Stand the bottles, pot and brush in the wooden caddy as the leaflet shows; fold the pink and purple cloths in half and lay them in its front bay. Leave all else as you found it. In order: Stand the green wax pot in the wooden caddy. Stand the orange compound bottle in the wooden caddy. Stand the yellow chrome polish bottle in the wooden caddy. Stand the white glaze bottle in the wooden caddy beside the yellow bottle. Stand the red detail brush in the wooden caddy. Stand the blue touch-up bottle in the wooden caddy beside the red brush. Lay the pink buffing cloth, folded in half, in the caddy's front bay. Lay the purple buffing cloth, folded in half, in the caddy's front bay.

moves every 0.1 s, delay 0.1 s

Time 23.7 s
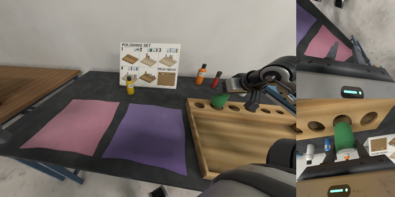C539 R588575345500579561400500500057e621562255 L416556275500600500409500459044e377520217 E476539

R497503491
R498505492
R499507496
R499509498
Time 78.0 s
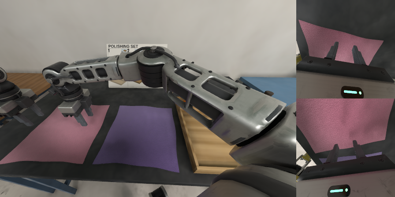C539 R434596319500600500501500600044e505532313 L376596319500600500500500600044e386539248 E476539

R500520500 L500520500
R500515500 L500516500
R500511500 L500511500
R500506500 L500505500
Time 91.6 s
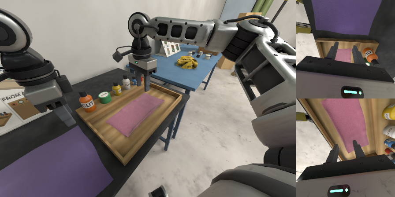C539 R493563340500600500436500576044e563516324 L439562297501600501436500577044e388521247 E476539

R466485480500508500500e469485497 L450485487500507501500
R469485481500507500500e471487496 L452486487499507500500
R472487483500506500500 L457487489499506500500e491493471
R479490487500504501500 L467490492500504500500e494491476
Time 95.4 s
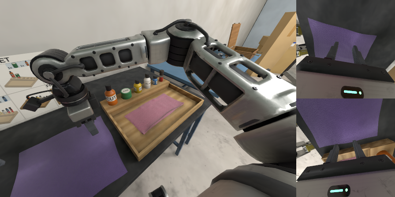C539 R452580301500600500440500580044e522518319 L407580267500600500440500580044e375533203 E476539

R501516499 L500516498
R502527499 L501526497500500499500
R503535498500499500500 L501534496
R502535499e498514502 L500534497
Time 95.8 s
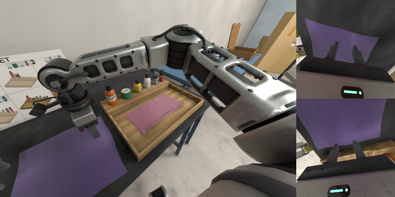C539 R453588300500600500440500580044e521523321 L407588266500600500440500580044e375536201 E476539

R501531499 L500531498e499505498
R501525499 L500525498e500502500
R501520500 L500520499
R500515500 L500515500
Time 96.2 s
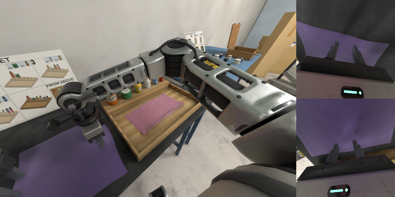C539 R454600300500600500439500580044e520527321 L407600265500600500440500580044e375538201 E476539

R499511500 L500511500
R500506500
L500503500
hold
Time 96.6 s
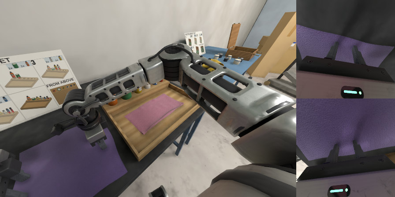C539 R453604300500600500439500580044e519529321 L407604265500600500440500580044e375539201 E476539

hold
R501503500500500500490 L500503500500500500490
R501503501500500500490 L499503499500500500490
R501503502500500500490 L499503499499500499490
R502503502500500500490 L498503499499500499490
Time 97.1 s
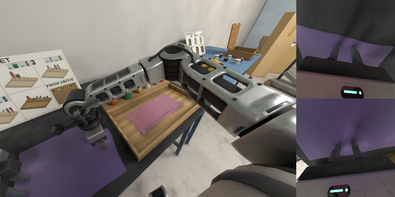C539 R453604300500600500439500580035e520529321 L407604265500600501440499580035e375539201 E476539

R502503502500500500493 L498503499500500500493
R502503502500500499490 L498503498500500500490
R502503502500500499491 L498503497499500500492
R502503502500500499492 L498503497499500500492
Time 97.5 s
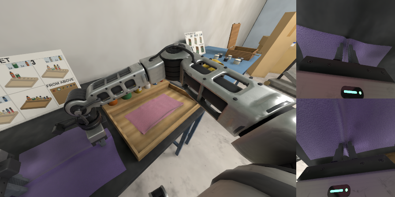C539 R454604300499600499439500579016e520529321 L407604265500600501440499580016e375539201 E476539

R502502502500500499494 L498501497499500500494
R502500502 L499500498
L499500499499500500495
hold
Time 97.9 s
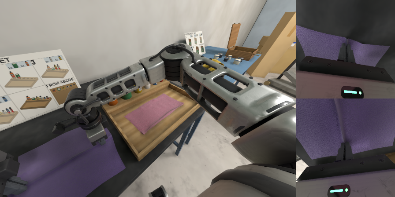C539 R454604300500600499439500579002e520529321 L407604265501600501440500580003e375539200 E476539

hold
R502493501 L499493499
R502485501501501500500 L499485499
R501476501502501501500 L499477499501500502500
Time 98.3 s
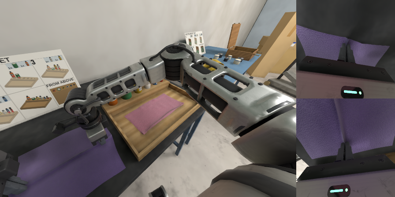C539 R454603300500600499439501579002e521529321 L407603265501600500440500580002e375538200 E476539

R501470502503500502500 L499471499502500503500
R501462502505500502500 L499462499503500504500
R502455501506500503500 L498455499504500504500
R502451501506501504500 L499451499505500505500
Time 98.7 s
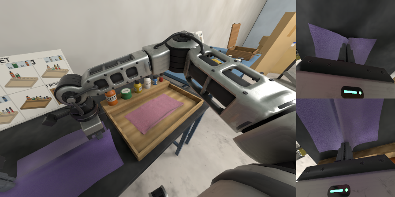C539 R454588300496600504440494579002e524519321 L407588265497600505440494580002e375535198 E476539

R501451501506501504500 L499451499505499505500
R501451501507500503500 L499451499505499505500
R503450503507500503500 L500451500505500505500e501484504
R509453508506501503500 L507453505505500505500
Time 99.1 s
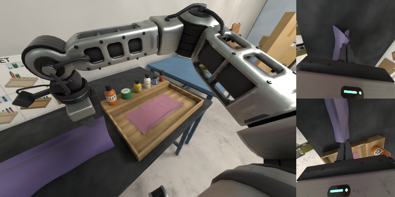C539 R454570300490599512440484579002e527510319 L407570265491599512440485579002e375532197 E476539

R518459514505500503500e526479497 L516459512504500504500
R529472524502500501500e536488503 L526473521501499502500
R537486531500500499500 L535486528499499501500
R541496535499500498500 L540496532498500500500
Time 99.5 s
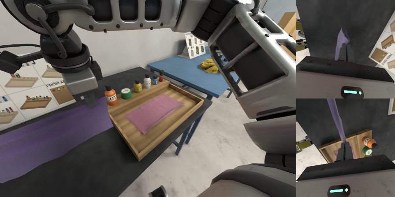C539 R461554306486597518441477578002e537502318 L413554270487598518441478577002e376523209 E476539

R543500536498500498500 L541500532497500499500
R543501535498500497500 L541502532497499498500
R542501535498499497500 L541502532498499498500e524485548
R540501533498499497500 L538501530498499499500
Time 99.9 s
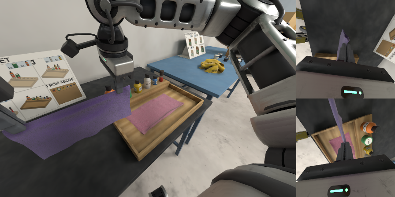C539 R478553320488598515441480578002e556507321 L431553284488598514440482578002e382516232 E476539

R537501530 L534500527498500499500
R528501523499500498500 L526501520
R519501516e514502497 L517501513499500500500
R510500508 L507500506
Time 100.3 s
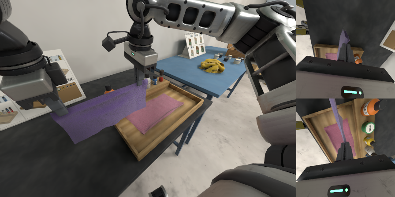C539 R493553333490599512439484578002e570512320 L446553296490599512439485578002e394511250 E476539

hold
R501499501 L499500499
hold
B500500499
B500500490
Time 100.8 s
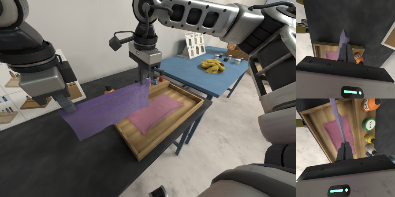C539 R495553334490599512439485578002e571512320 L448553298491599511439485578002e394511251 E476539

B500500474
B500500457
R502499501 L500500499 B500500447
R502499501 B500500448
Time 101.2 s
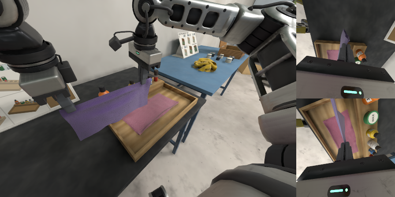C539 R495553334490599512439485578002e573512319 L448553298491599511439485578002e395511253 E476539

B500500459
B500500477
hold
R499500500 L497500498
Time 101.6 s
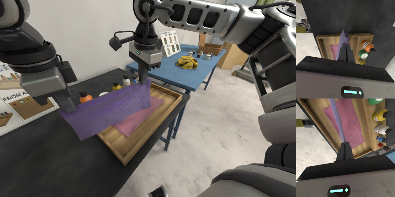C539 R495553334490599512439484578002e571512320 L448553298491599511439485578002e394511251 E476539

hold
hold
R501499501
hold
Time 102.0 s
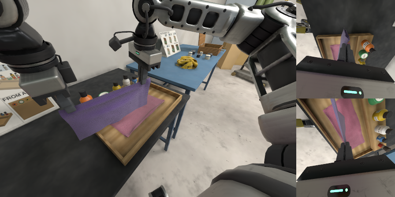C539 R495554334490599512439485578002e571512320 L448553298491599512439485578002e394511251 E476539

hold
R499500509500499500500 L501500507500499500500
R498500519501497501500 L501499515501497501500
R496499533502495501500 L502499524501495502500
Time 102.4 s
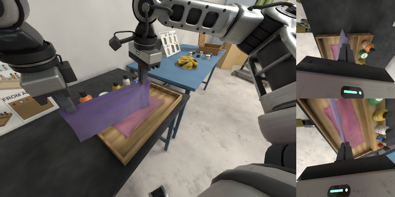C539 R495553335490599512438485577002e571512321 L448553299491599512438485577002e395511252 E476539

R495498543503494501500 L503499532502494502500
R493498550503493502500 L503499538503493503500
R493498554503493502500 L503498540503493503500
R493498554503492502500 L504498541503492503500
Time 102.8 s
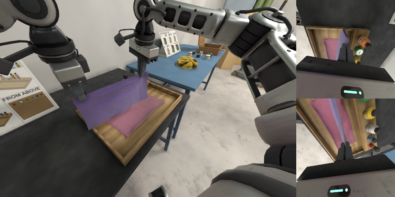C539 R492553355486598513432481570002e564515323 L449553314486598514432481570002e404511261 E476539

R492499553503492502500 L504499541503492503500
R493505547503493502500 L503506537502493503500e527500518
R495514538503495502500 L503514529502494502500
R500524521502497501500 L505524514501497501500
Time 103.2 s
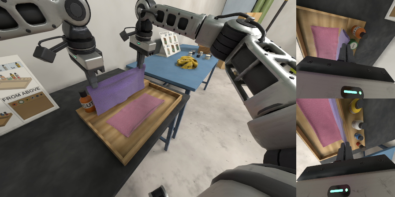C539 R489554374482597514425477563002e556517325 L451554329482597515426477563002e413511267 E476539

R505531503500499499500 L508531500499499499500
R513530491499500498500 L513530490498500498500
R519526486498500497500e523506499 L518527484497500497500
R522524483498500496500 L521525482497500497500
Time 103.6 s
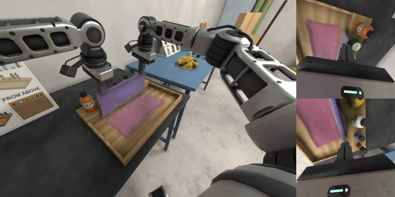C539 R492566377483598513423478560002e558523326 L455565331483597514424478561002e415517270 E476539

R522524482497501496500 L521524482497500496500
R522524483497501496500 L521524482496500496500e501510503
R522524483497500496500 L521524482496500496500e502509503
R522524482497500496500 L522524482496500496500
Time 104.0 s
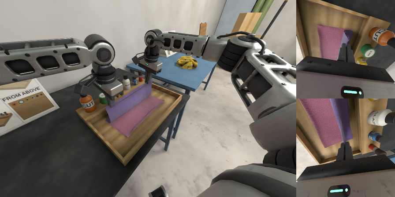C539 R501576370488599510423485561002e567525325 L464576324488599510423484562002e415522272 E476539

R522524482497500496500 L522524482496500496500
R522524483497500496500 L521524482497500496500
R522524483497500496500 L521524482497500496500
R521524482496501496500 L521524482496500497500
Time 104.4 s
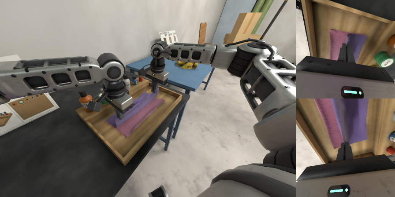C539 R510586363493600505422491562002e575529323 L473586316494600506422492562002e416527274 E476539

R521523483497501496500 L521524482496500497500
R518519486498500496500 L517519485497499497500
R513513489498500497518 L512514489498500497518
R508506494 L507507493
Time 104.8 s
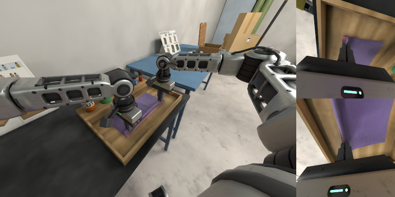C539 R518596356499600501422498562002e582533321 L481596310499600501422498562002e419533275 E476539

R504501496 L504501497
R504498495 L506497497
R507495494500500500504 L508495494500500500504
R509489494 L509490493e506491502
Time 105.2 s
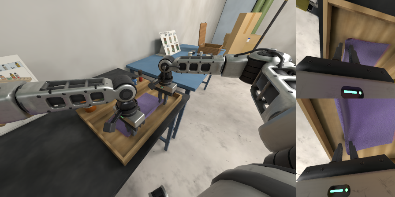C539 R522597353500600500422500562024e585533319 L485597307500600500422500562024e420534276 E476539

R508486494 L508486494
R504490496 L504490496
hold
hold
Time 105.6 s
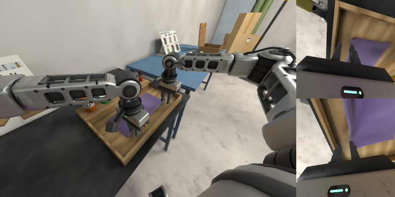C539 R524593351500600500422500562024e588532318 L487593305500600500422500563024e421531276 E476539

L500500501
R500499500500500500503 L500499501500500500503
R500493500 L500492500
R499484501500500500510 L499483501500500500511
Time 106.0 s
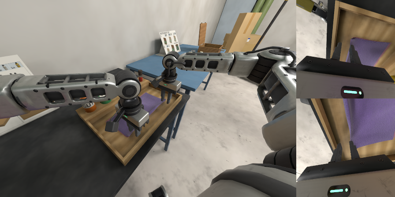C539 R524593351500600500422500562027e588532318 L487593305500600500422500563027e421531276 E476539

R497472502 L497472503
R495462504500500500514e492482502 L494462504500499500513
R496454503 L497454502
R501450499500500500513 L502451499500500500514
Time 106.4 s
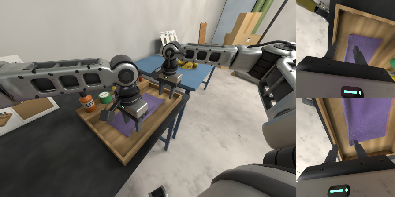C539 R523581352500600500422500562051e586527318 L486581306500600500422500562051e420526275 E476539

R508450494 L508450494e509473497
R512452490500500500511 L512451490500500500511e511472496
R513455489 L514455489e513474496
R513459490499500499505 L513460490499500500504
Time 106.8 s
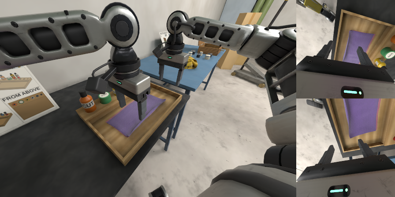C539 R525560350500600501422499562075e587520316 L489560304500600501421500562076e423515274 E476539

R510468493 L510469493
R506479495 L506479495
R503490497500500500500 L503490498
R501497499 L501497500
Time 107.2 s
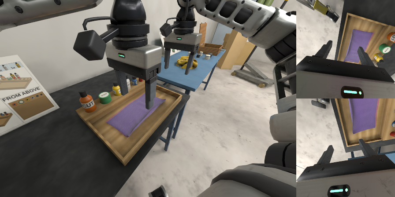C539 R530545347500600500422500562080e589516314 L493546300500600500422500562080e428507272 E476539

L500500500
hold
hold
hold
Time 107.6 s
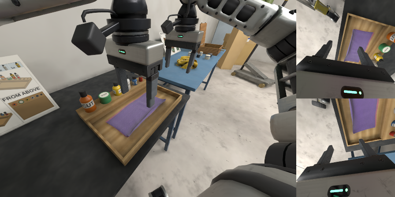C539 R530545347500600500422500562080e589516314 L493545300500600500421500562080e429507272 E476539

hold
hold
hold
hold
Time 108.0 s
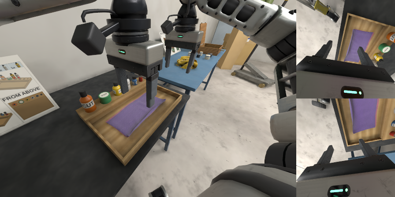C539 R530545347500600500422500562080e589516314 L493545300500600500421500562080e429507272 E476539

done
